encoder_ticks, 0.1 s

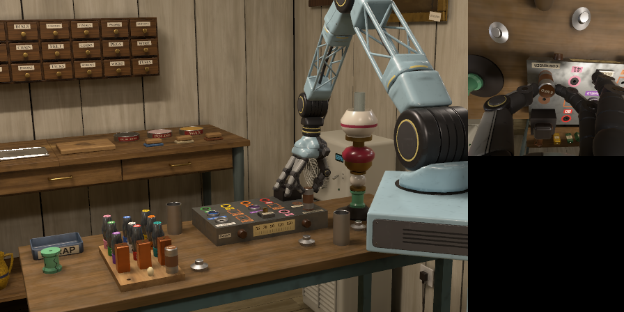R joints 57 44 1 98 3 38 -100, 460 -566 137, 4 3 -100, 74 67 5, 26, tips 0 -24 175, 30 95 176, 0 25 178, -30 106 171. Torso joints 562. Base. Camera 44 1346 669, 33 -92 -21, -94 -33 -3
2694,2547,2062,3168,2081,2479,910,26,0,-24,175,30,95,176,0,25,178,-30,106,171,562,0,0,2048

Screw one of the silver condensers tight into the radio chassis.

2637,2544,1986,3180,2166,2461,1156,12,0,15,155,30,95,176,0,-37,133,-30,108,170,562,0,0,2048
